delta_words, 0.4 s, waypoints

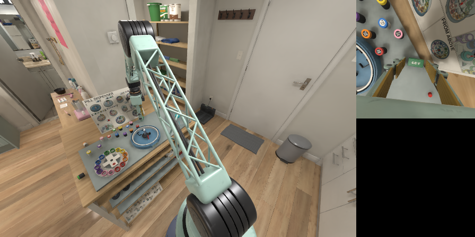R -347 698 880, 0 100 0, -17 0 98, 76. Base. Camera 746, 0 64 77, 100 0 0

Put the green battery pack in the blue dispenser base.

R close 24 B500500500
